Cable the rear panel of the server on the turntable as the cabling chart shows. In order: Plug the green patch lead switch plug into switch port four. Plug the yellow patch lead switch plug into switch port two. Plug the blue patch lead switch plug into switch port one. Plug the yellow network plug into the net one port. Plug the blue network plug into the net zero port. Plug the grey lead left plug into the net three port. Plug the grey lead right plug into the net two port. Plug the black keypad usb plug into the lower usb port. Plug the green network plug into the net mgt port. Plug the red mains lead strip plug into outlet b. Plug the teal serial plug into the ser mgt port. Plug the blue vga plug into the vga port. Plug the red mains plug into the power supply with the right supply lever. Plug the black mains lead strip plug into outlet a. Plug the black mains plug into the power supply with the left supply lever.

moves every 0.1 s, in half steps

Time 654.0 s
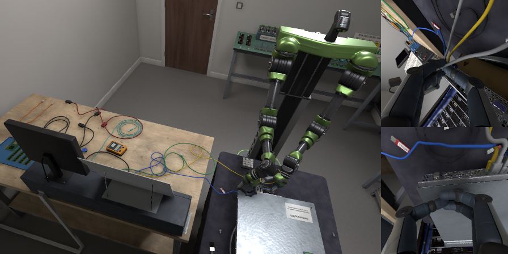C545 R608792411496596474598499481000t500498626i512501626m488502629e645734507 L638797426412540475545556430000t500506645i512495646m488496646e738750514

L500502496
L499502494
L499502494
L499500492
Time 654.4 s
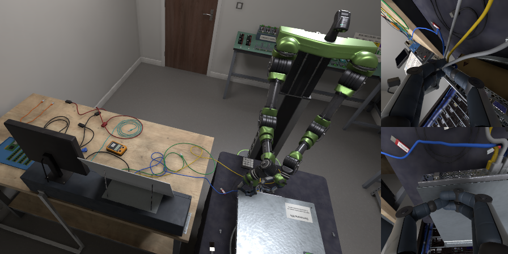C545 R608792411496596474598499481000t500498626i512501626m488502629e645734507 L638797426412541476545556430000t500506645i512495646m488496646e737749513

R503512508 L499500492
L499500492
L499500490t500480489
hold
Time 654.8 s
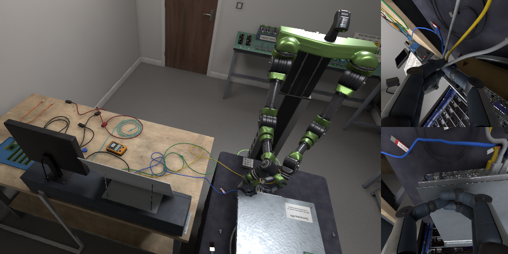C545 R608792411496596474598499481000t500498626i512501626m488502629e645734507 L637797425412541476545556430000t500506645i512495646m488496646e737749513

L499498490
R503512508 L499498488
hold
hold
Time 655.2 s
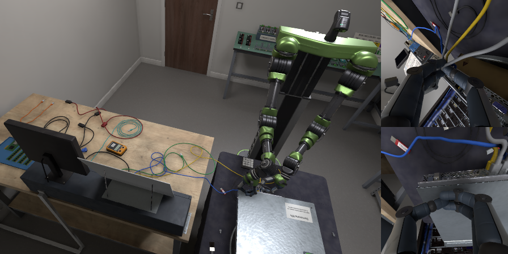C545 R608792411496596474598499481000t500498626i512500626m488502629e645734507 L637797425412541476545556430000t500505644i512495646m488495646e737749512

hold
R503512508 L497498490
L497498488
L496498486
Ri500498501 L498498484
L498496484
